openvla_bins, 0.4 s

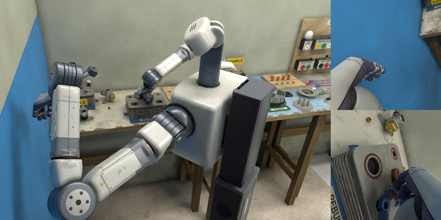R -88 -39 1600, 30 67 68, -70 -32 63, 10, tips 18 29 107, 18 63 107, 7 44 68, -10 41 61, -21 40 55. L -339 35 964, -3 85 52, 79 34 -51, 96, tips 15 12 123, 21 -106 124, 4 -106 125, -13 -107 122, -28 -104 102. Base. Camera 879, 3 -86 -52

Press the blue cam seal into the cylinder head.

128 130 129 128 128 128 17 128 128 128 128 128 129 128 128 128 128 128 128 128 128 128 128 128 128 128 128 128 255 128 128 128 128 128 128 128 128 128 128 128 128 128 128 128 128 128 128
